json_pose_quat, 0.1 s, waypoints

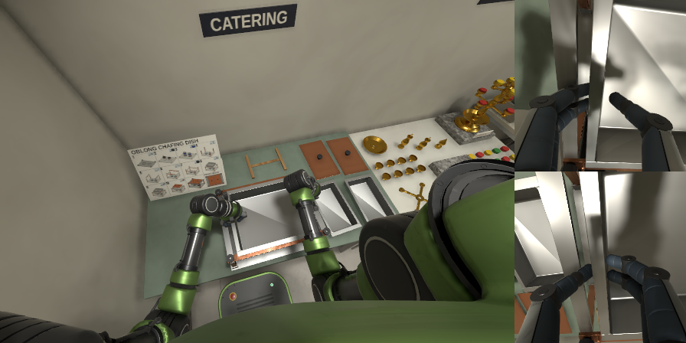R 398 -314 180, -1 0 -100, -1 100 0, 14, tips 0 -15 143, 12 16 145, -12 16 145. L 396 7 181, 0 -2 -100, 0 -100 2, 20, tips 0 21 146, 12 -17 145, -12 -17 145. Base. Camera 99 -19 1026, 51 -13 -85, -25 -97 0
{"right": {"position": [0.398, -0.314, 0.180], "rotation": [0.005, 0.006, -1.000, 0.002], "gripper": 0.014, "thumb": [0.000, -0.015, 0.143], "index": [0.012, 0.016, 0.145], "middle": [-0.012, 0.016, 0.145]}, "left": {"position": [0.396, 0.007, 0.181], "rotation": [0.011, 1.000, 0.002, 0.002], "gripper": 0.020, "thumb": [0.000, 0.021, 0.146], "index": [0.012, -0.017, 0.145], "middle": [-0.012, -0.017, 0.145]}, "base": [0.000, 0.000, 0.000]}

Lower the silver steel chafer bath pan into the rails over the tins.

{"right": {"position": [0.398, -0.314, 0.210], "rotation": [0.001, 0.008, -1.000, 0.003], "gripper": 0.019, "thumb": [0.000, -0.019, 0.144]}, "left": {"position": [0.396, 0.009, 0.209], "rotation": [0.008, 1.000, 0.002, 0.001], "gripper": 0.033, "index": [0.012, -0.028, 0.148], "middle": [-0.012, -0.029, 0.148]}, "base": [0.000, 0.000, -0.001]}
